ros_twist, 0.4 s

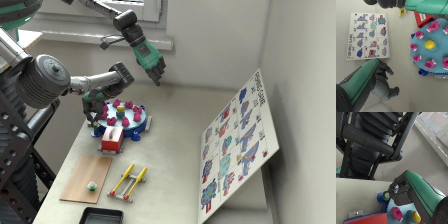R 234 84 825, -1 1 -100, -89 46 1, 0, tips 11 47 119, 20 48 121, 7 45 63, -10 43 57, -22 42 52. L 399 257 916, 28 38 -88, -60 79 15, 25, tips 15 -19 124, 15 -74 126, 6 -44 74, -10 -40 66, -22 -39 60. Base. Camera 596 -1026 1549, -9 86 -51, 99 14 5

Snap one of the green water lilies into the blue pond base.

right_twist: {linear: {x: 0.000, y: 0.000, z: 0.004}, angular: {x: 0.00, y: 0.00, z: 0.00}}
right_gripper: {position: 0.007}
right_thumb: {thumb_x: -0.006, thumb_y: -0.063, thumb_z: 0.022}
right_index: {index_x: -0.015, index_y: 0.078, index_z: 0.028}
right_middle: {middle_x: 0.000, middle_y: -0.004, middle_z: 0.019}
right_ring: {ring_x: 0.000, ring_y: -0.006, ring_z: 0.019}
right_little: {little_x: 0.002, little_y: -0.005, little_z: 0.015}
left_twist: {linear: {x: 0.000, y: 0.000, z: 0.000}, angular: {x: 0.00, y: 0.00, z: 0.00}}
left_gripper: {position: 0.025}
left_thumb: {thumb_x: 0.000, thumb_y: 0.000, thumb_z: 0.000}
left_index: {index_x: 0.000, index_y: 0.000, index_z: 0.000}
left_middle: {middle_x: 0.000, middle_y: 0.000, middle_z: 0.000}
left_ring: {ring_x: 0.000, ring_y: 0.000, ring_z: 0.000}
left_little: {little_x: 0.000, little_y: 0.000, little_z: 0.000}
cmd_vel: {linear: {x: 0.000, y: -0.001}, angular: {z: -0.002}}
